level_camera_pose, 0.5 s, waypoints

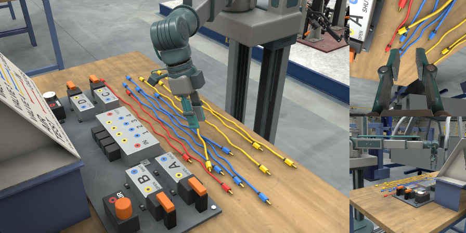R 42 492 726, 27 95 -14, 46 0 89, 25. Camera 633, -2 55 83, 100 3 0
R511623431527595486546500589025

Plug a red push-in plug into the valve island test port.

R499638441524590464583500555025
